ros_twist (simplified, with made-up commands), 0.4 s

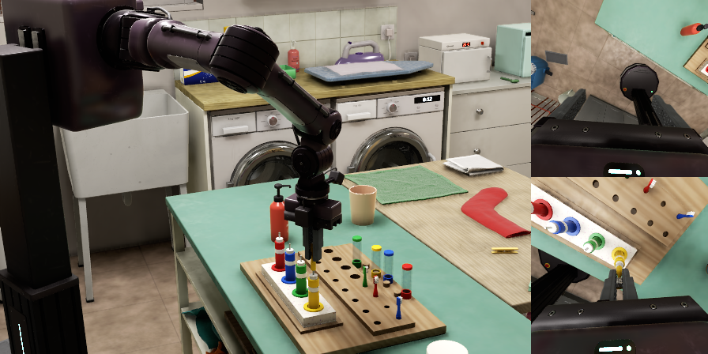R 280 -460 176, 0 0 -100, 20 -98 0, 8. L 369 299 534, 0 0 -100, 0 -100 0, 110. Base. Camera -718 -1385 809, 65 69 -32, 72 -69 -3

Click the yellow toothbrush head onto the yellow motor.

right_twist: {linear: {x: -0.003, y: -0.003, z: -0.035}, angular: {x: 0.00, y: 0.00, z: 0.00}}
right_gripper: {position: 0.000}
left_twist: {linear: {x: -0.001, y: 0.001, z: 0.000}, angular: {x: 0.00, y: 0.00, z: 0.00}}
left_gripper: {position: 0.110}
cmd_vel: {linear: {x: 0.000, y: 0.000}, angular: {z: 0.000}}
